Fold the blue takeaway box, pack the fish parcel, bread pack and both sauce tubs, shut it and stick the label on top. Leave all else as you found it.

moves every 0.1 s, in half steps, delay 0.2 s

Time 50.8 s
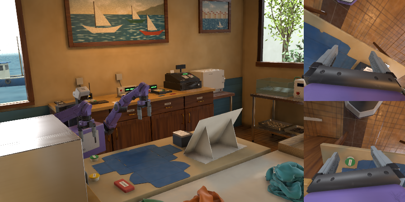C511 R387647698500600500564500577094e310623682 L483628746500600500564500577094e433617797

hold
R500498500 L500498500
R500492500e500494500 L500492500e500494500
R500486500e500486500 L500486500e500484500
R500476500e500476500 L500476500e498474501
R498468501e500468500 L500468500e500466500
R500460500e500460500 L500458500e500460500
R500452500e500452500 L500452500e502454499
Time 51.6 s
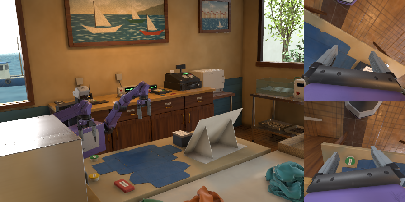C511 R387645697500600500564500577094e311620682 L483625746500600500564500577094e433614797

R500444500e500446503 L500444500e503454495
R500436500e501440504 L500436500e503452495
R500432500e501438504 L500432500e501448494
R500436500e501440504 L500434500e500444497
R498440501e500440503 L500438500e500442500
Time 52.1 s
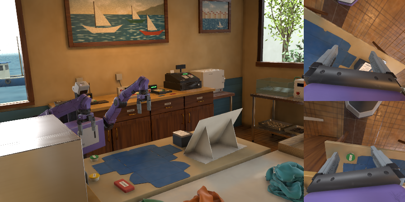C511 R387632697500600500564500577094e311608682 L482612746500600500564500577094e434604796

R500442500e500442503 L502440499e500442500
R500442500e500442500 L502442499e501444502
R500442500e500444500 L502442499e501444502
R500440500e501442502 L500438500e500442500
R500440500e501442502 L500438500e498442501
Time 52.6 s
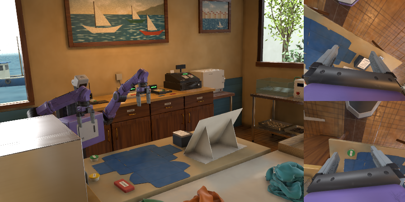C511 R387619697500600500564500577094e311596682 L483600746501600500564500577094e434591796

R501440502e501440502 L500438500e498442501
R500444503e500444500 L502442499e501444502
R500444500e500444500 L502442499e501444502
R500442500e500444500 L502442499e501442502
R500440500e501442502 L500438500e500442500
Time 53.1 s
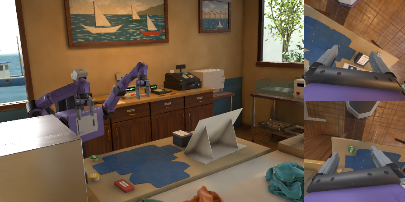C511 R387608698500600500564500577094e311583682 L482588746501600499564500577094e434579796

R498438501e500440503 L500438500e498442501
R500438500e500440503 L500438500e498442501
R500442500e500442500 L500442500e501444502
R500444500e500444500 L502442499e501442502
R500444500e500444500 L502442499e501444502
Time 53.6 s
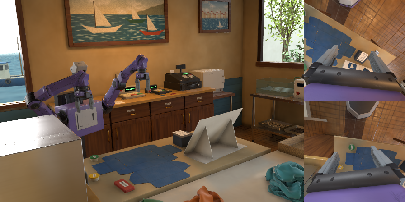C511 R387594697500600500564500577094e311570682 L482575746501600499564500577094e434566796

R500442500e500442500 L502440499e500442500
R500438500e501440502 L500436500e498442501
R500440500e501442502 L500438500e498442501
R500440500e500442500 L500440500e500442500
R500442500e500442500 L500440500e501442502
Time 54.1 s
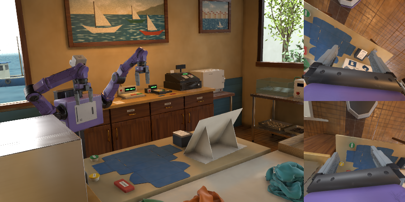C511 R387582697500600500564500577094e311558682 L483562746501600499564500577094e434554796

R500442500e500442500 L502440499e501442502
R500442500e500442500 L500440500e501442502
R498440501e498442501 L500440500e500442500
R498440501e500442500 L500440500e500442500
R498440501e500442500 L500440500e500442500
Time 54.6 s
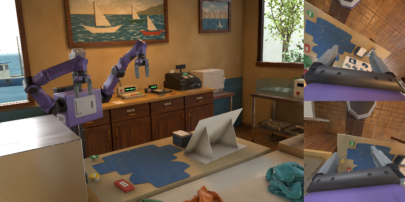C511 R387570697500600500564500577094e311546682 L482551746501600500564500577094e434541796

R500440500e501442502 L502440499e500442500
R500444500e500442500 L502442499e501444502
R500448500e500446497 L502448499e501442502
R500456500e499452496 L500456500e496438508
R500464500e499462496 L500464500e496450508
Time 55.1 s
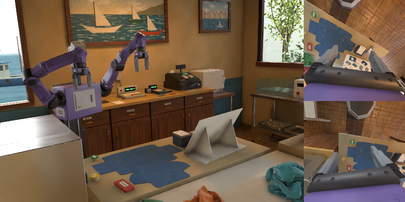C511 R387557697500600500564500577094e311533682 L483538746500600500564500577094e434529796

R500474500e499472498 L500472500e497464505
R500482500e500482500 L500482500e498480501
hold
hold
hold
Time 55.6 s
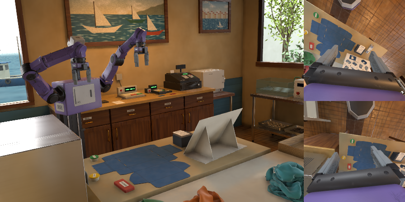C511 R387552697500600500564500577094e310528681 L483532746500600500564500577094e433521797

B501500501
L498498501 B509500507
B522500517
B537501529
R515504493 L516508495 B550502539
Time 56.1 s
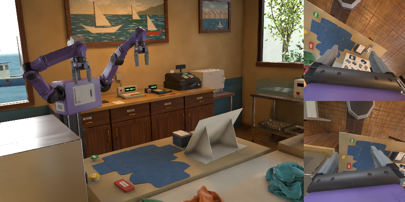C511 R390551697501600500563500578094e316527678 L485531747501600500563500578094e436521796

B559502545
L513506500 B563503547
B562503548
B558502545
B550502536
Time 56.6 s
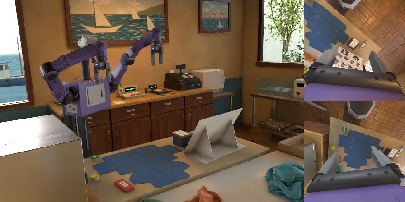C511 R435552687500600500548500588094e358527659 L520532753500600500548500588094e458521794

B538501529
B523501518
L490496500 B509500503
L486492501 B503500489
B504500474
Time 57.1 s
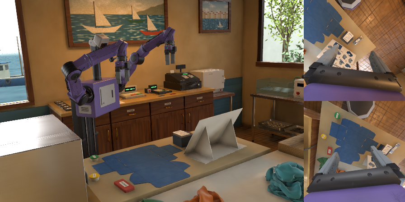C511 R454552685499600500542500591094e383527650 L534533757499600500542500591094e471521794

R493498498 L495496497 B508500459
B512500446
R508504491 L510506490 B515499435
R501502494 B516499427
L495498497 B516499423
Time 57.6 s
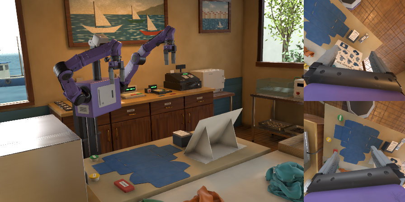C511 R444552674500600500555500583094e369527650 L534532733500600500555500583094e478522778

B517499423
B517499424
B516499429
B513499438
B511500451
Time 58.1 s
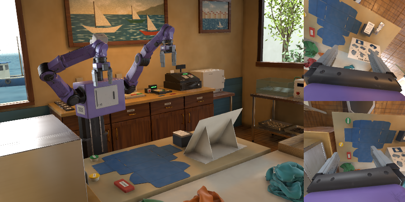C511 R423552658500600500575500566094e345528654 L525532690500600500575500566094e485522748

B508500465
R499498506 L499496508 B505500479
R504498505
L505500506
hold
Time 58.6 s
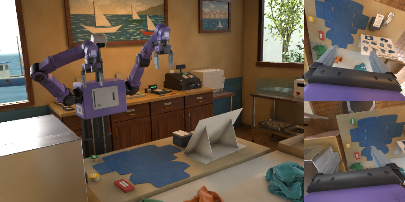C511 R413552652500600500582500557094e335528658 L518532673500600500582500557094e485522735

hold
hold
hold
L499502498
L500514497501500504500
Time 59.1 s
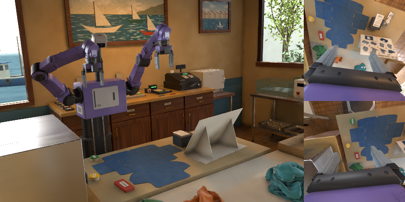C511 R414552652500600500582500557094e336527657 L519532673500600500582500557094e485521736

L501540492504500512500
L499574483509498521500
L494612474513500528500e536524494
L486644467515500534500e547530498
L475672466516502539500e558538499
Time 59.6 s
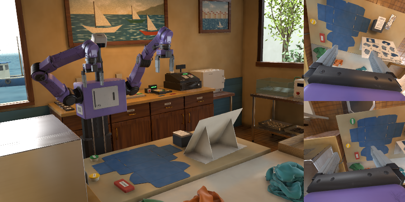C511 R414551653500600500582500557094e336527657 L518545670488599505582507557094e488524735

L465694469516502539500e562548501
L461708477512502534500e569556503
L470712488510500522500e573562511
L488708502506498508500e575564516
L517700515502498493500e572564522
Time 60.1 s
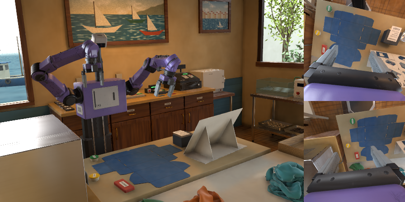C511 R414552652500600500582500557094e336528657 L512587665465592516579520558094e501534735

L543692524499496483500e568566527
L561682531495496475500e564566531
L569670534493498472500e559566535
L570656533489502470500e554564538
L566640531486504470500e548560541
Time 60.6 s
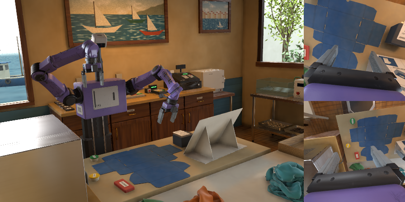C511 R414552653500600500582500557094e336527657 L521626671477596515580510560094e515548740

L557622529485506471500e541554539
L547604523483508475500e535548536
L536586519484510480500e528540534
L528568513486510483500e521534529
L520552509489508486500e516528523
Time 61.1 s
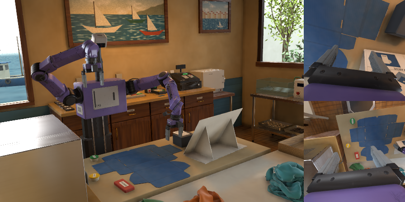C511 R414551653500600500582500557094e336527657 L531649675493600506583502555094e523560748

L512534506491506492500
L508518504
hold
L501502502499500498500
hold
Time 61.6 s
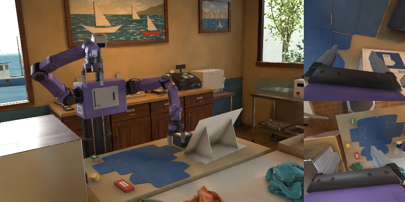C511 R414552653500600500582500557094e336527657 L534656677499600500586501551094e526563751

L500500500
hold
hold
hold
R516536479500502500460 L500508497500500500460
R531572459500504500460 L500518497500498500460
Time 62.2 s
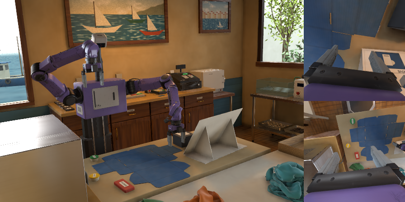C511 R414552652500600500582500557092e336527657 L534656677500600500586500551094e526563751

R540610447500504500460e521552450 L501528494500498500460
R541624449500506500460e518560449 L502532493500498500460
R537632457500506500464e518562452 L502530493502498499460
R535632464499506498500e517560458 L502526496500498500481
R533632468499506498500e520560461 L500526500
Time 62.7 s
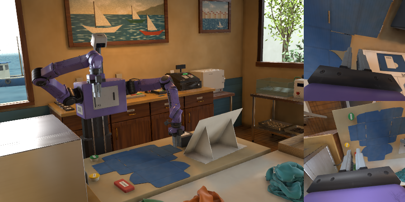C511 R422575643499600500584501554000e340537649 L534662675500600500585500553000e525566749

R532632466e519560464 L501524502500500500500
R532634466500504497500e520560468 L500524503
R531636465500504497500e523560471 L498524504500502500500
R528636467e523560474 L497524505500502500500
R526636469e527560476 L497524505
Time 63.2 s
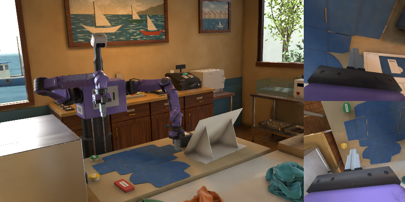C511 R428600636500600500586500551000e344549641 L534666676500600500585500553000e525569748

R525636470e528564477 L498522504500502500500
R522638470499498498500e528564480 L498520504
R522638470e530564483 L498518501
R522638470499496498500e533562486 L500516500
R522638467e540564489 L500514500
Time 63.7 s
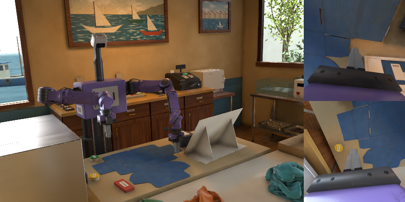C511 R433629630500600500586500551000e351562637 L534671677500600500586500552000e525571747

R524636466e542566492 L500514500
R522636467e543568493 L500512500
R522632470e546568499 L500514500
R517618476e535562502 L500510500
R513600482499502498500e532554505 L500508500
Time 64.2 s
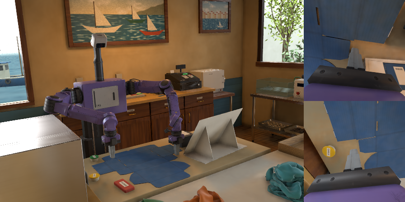C511 R438657623499600501585500552000e360575635 L534674677500600500586500552000e524573746

R508580488 L498508501
R505562493 L500508503
R502548496 L500508503
R500534497 L501508502
R502520499
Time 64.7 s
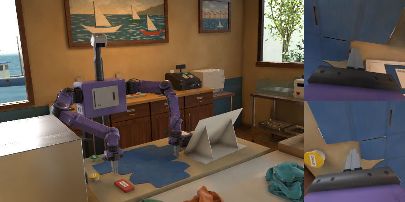C511 R440674620500600500586500552000e365584636 L534676677500600500586500552000e524574746

R502510499
hold
hold
R507506502 L496504498
R512502506 L491498495
R516500507 L487498493
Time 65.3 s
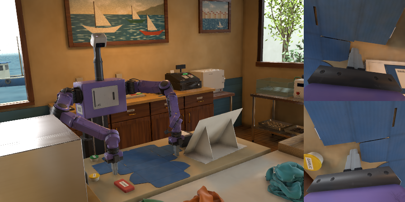C511 R440675620500600500586500552000e366585636 L534676677500600500586500552000e524574745

R518500509 L487498493
R512500506 L493498495
R505498503 L496498498
R505490503 L495488497
R505478503 L495478497
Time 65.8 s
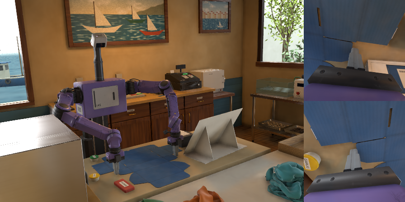C511 R442675621500600500586501552000e368585637 L532675676500600500586500552000e524573745

R509462505e497488497 L491464495
R512452508e497482497 L484454490
R521442514e503480497 L475444485
R532438520 L465438479
R544440526 L455442472
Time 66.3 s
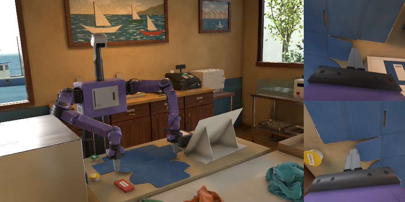C511 R443667622499600499586501551000e367581636 L530667675501600501586499552000e524569746

R553448534 L446450469e489472486
R561464538 L440466464e485482479
R567482541 L435482460e481492467
R572502545 L429502457e477502462
R574514541 L428520455
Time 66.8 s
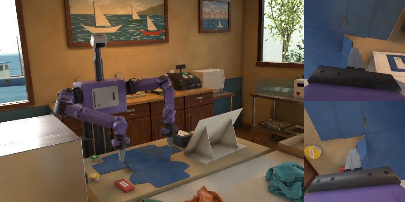C511 R453658629500600500586500551000e374577637 L521657669501600500585499552000e521563742

R570528539 L432540457
R565540535e561532525 L437558461
R558550530 L448558465
R545554528 L456554474
R529554520 L468554482
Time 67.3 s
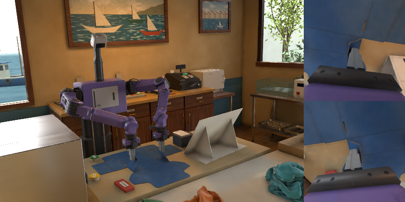C511 R467664636500600500586500551000e388581642 L507664660500600501586500552000e515567732

R518552513 L478550489
R511536507 L488536494
R503512500 L499512498
R487462493e477480485 L512462508e515478516
R469418487e453454471 L526416523e531448542
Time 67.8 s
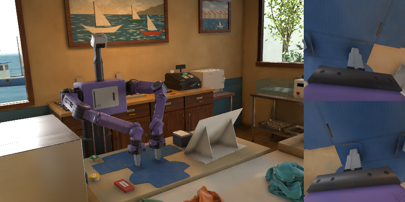C511 R472673639500600500586500552000e394586646 L502673658500600500586500552000e511572728

R446392490e430434461 L532392543e541428560
R427398505e416432460 L528400567e544426577
R405440528e404448464 L518440599e546440589
R387480548e399468471 L508480622e546456599
R377512561e396484476 L504510638e545472603
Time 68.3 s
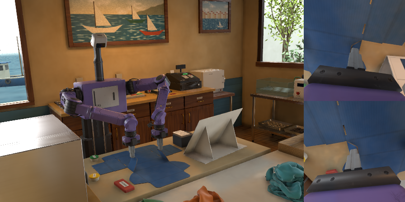C511 R458655640501600499586500552000e380575639 L508655670500600499586500552000e519559740

R374520566e397492483 L502522642e539484602
R373524569e397496491 L500524644e534492606
R370524569e399500496 L499526645e529500613
R372524568e399504502 L499524645e524508619
R375528568e403510507 L496528642e517518620
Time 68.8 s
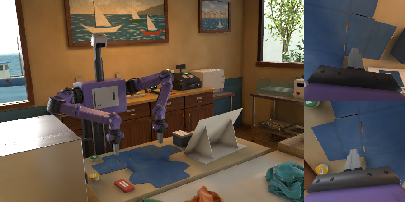C511 R435659652501600499586500552000e358573635 L508659697500600500586500552000e527555763

R390546568e422522509 L489546627e513530602
R411566565e448534509 L483568606e509540572
R442576549 L482576573
R468570531 L487572544
R487548516 L492548519
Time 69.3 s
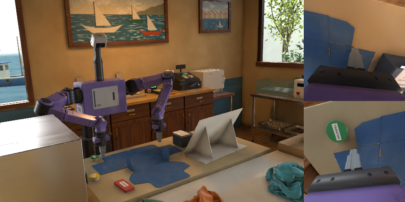C511 R413671666500600500586500552000e343578637 L506671723500600500586500552000e530561782

hold
hold
hold
hold
hold
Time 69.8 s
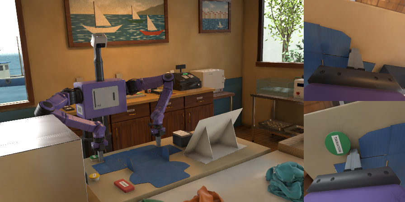C511 R411676668500600500586500552000e344581637 L505675724500600500586500552000e531564780

R504500502 L493500495
R508500504 L485500491
R509500505 L484498490
R508500504 L485498491
hold
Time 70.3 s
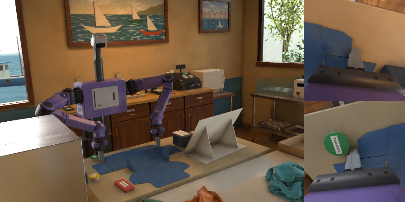C511 R412676668500600500586500552000e346581636 L504675723500600500586500552000e531563778

R503500503 L495498497
L495490497
L495478497
L491464495
L485454491e498484520
